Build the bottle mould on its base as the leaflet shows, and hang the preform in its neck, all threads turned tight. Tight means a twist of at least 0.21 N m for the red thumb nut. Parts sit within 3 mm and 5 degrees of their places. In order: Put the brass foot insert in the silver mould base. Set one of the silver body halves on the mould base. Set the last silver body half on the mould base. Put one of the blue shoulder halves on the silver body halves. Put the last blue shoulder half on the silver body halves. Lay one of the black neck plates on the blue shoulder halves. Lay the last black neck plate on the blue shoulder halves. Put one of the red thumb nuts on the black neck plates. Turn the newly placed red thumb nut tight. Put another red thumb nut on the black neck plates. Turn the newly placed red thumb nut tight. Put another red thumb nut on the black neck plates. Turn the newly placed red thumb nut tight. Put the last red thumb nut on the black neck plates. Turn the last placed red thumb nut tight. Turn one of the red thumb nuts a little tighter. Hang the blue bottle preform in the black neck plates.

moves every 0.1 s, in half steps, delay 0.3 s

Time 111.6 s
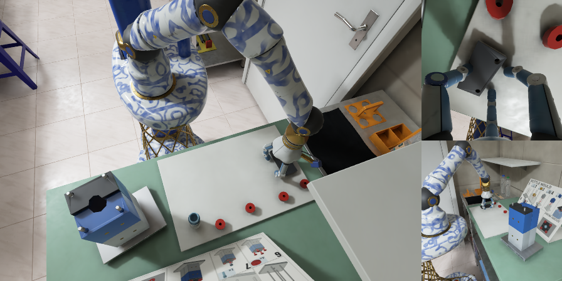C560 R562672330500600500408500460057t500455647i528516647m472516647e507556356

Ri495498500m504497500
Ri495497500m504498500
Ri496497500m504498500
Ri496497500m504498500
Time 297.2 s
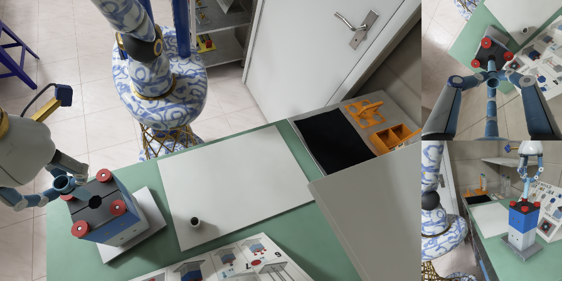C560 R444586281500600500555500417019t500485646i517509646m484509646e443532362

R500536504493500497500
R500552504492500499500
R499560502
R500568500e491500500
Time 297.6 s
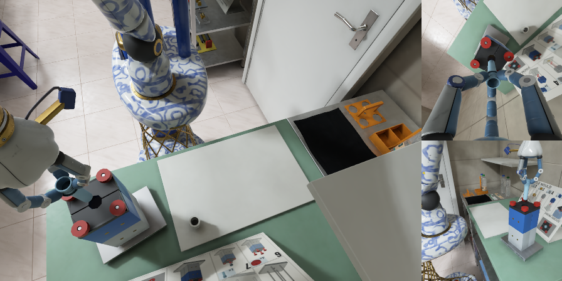C560 R445588281500600499555499417019t500485646i517509646m484509646e443531363

R500572500
R500562500
R502548501
R500534500t500511495i483492491m517493491
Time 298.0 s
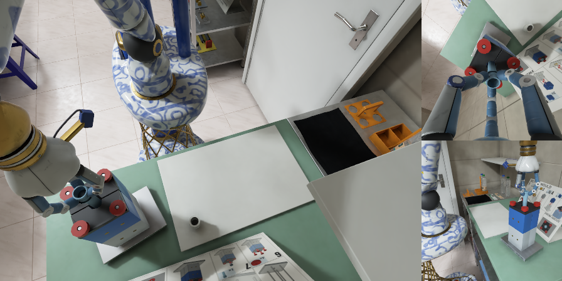C560 R444603282501600496555496417019t500485646i517509646m484509646e443530365

R500522500
R499512502
hold
R500500500
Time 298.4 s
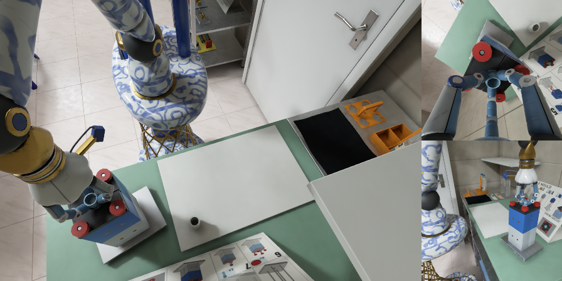C560 R444613282501600496555496417019t500485646i517509646m484510646e442531363

hold
Rt500508497i487494494m513494494
Rt500503499i496498498m504498498
Rt500499500i501500500m499500500
Ri501501500m499501500
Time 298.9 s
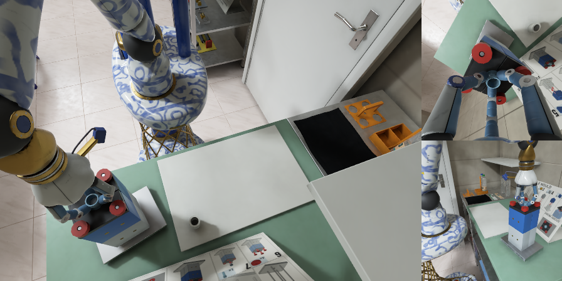C560 R445614282501600496555496417019t500485646i516510646m484510646e442531363

Rt500498500i501501500m499501500
Rt500498500i502501500m498501500
Rt500492500i505503500m495503500
Rt500489500i506503500m494503500
Rt500488500i504502500m496502500
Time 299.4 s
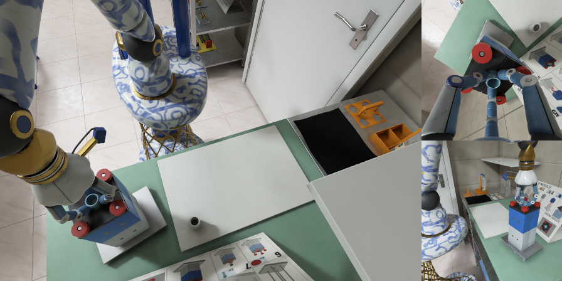C560 R445614282501600496555496417023t500483646i518511646m482511646e442531363

Rt500491500
Rt500494500
hold
Rt500499501
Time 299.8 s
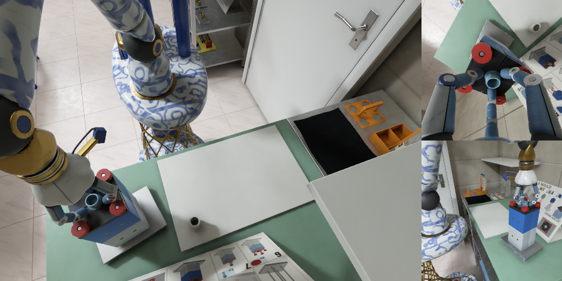C560 R445614282501600496555496417039t500472646i523514646m477514646e442531363

Rt500500501
Rt500501501
R500500500t500502501
Rt500503500
Rt500503500
Rt500503500
hold
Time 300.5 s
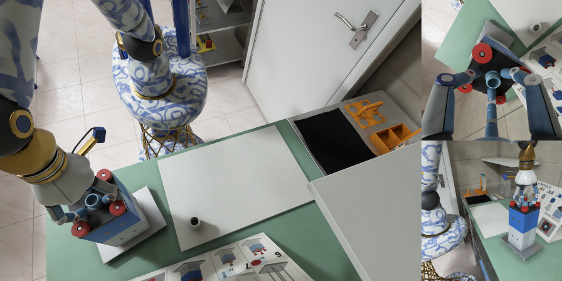C560 R444613282501600496555496417040t500470647i523514646m477514646e442531363

Rt500502500
R500490500
R500470500498500499500
R501450512494500499500
R503434532487500501500t500499500
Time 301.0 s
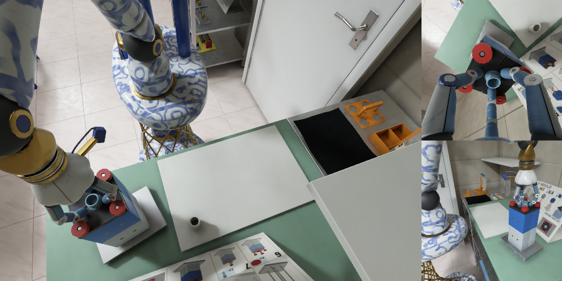C560 R444613282501600496555496417038t500473647i523514646m477514646e442531363

R503422552477500503500
R506412570468500503500
R506420570468502503500
R505442554476500505500
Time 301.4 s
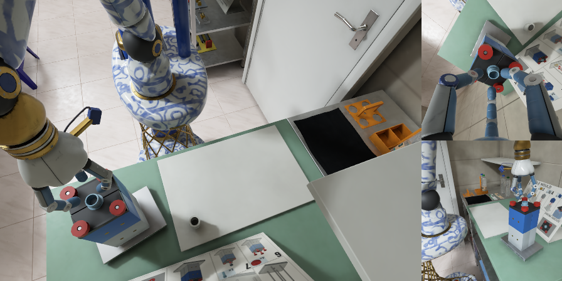C560 R445602286501599488555490417038t500473647i523514646m477514646e445528371

R500466530488500503500
R500486511
hold
hold
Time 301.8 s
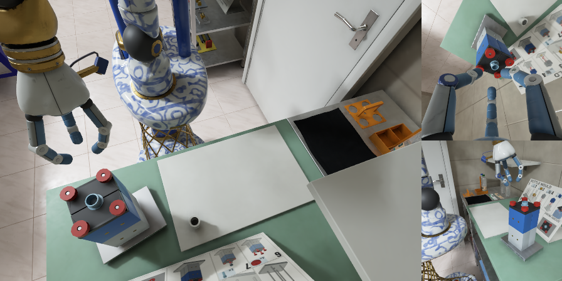C560 R446587299497594467556474421038t500473647i523514646m477514646e458524397

R500500500500500500500
hold
hold
hold
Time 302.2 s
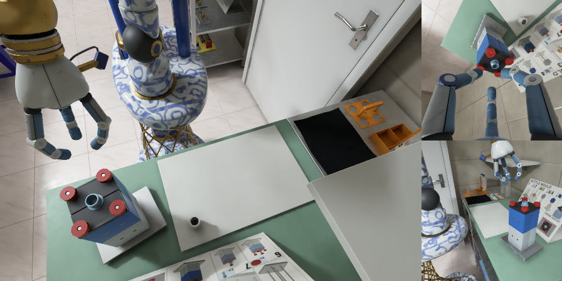C560 R446586299497594467556474421038t500473647i523514646m477514646e460524400

hold
hold
hold
hold
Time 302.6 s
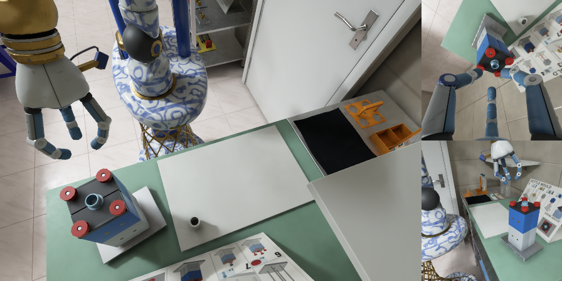C560 R446586299497594467556474421038t500473647i523514646m477514646e460524400

hold
hold
hold
hold
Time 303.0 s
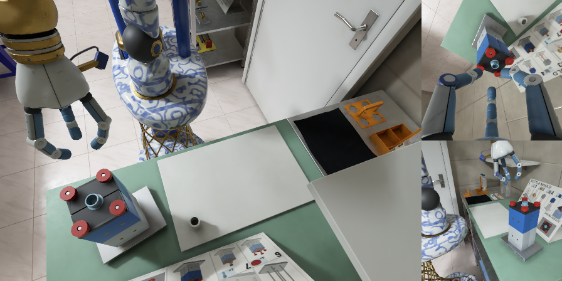C560 R446586299497594467556474421038t500473647i523514646m477514646e460524400

done
